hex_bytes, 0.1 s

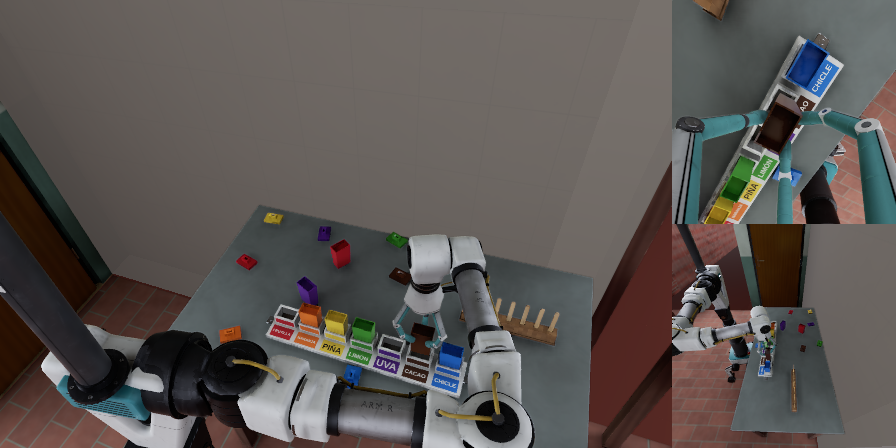R 118 1003 622, 0 100 0, -37 0 -93, 33, tips 0 -28 199, 19 10 198, -16 11 198. Base. Camera 1131, -6 70 71, 100 8 0

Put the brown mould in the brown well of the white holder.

7FB80786881C81081CE51800800800800800800800800800800800800
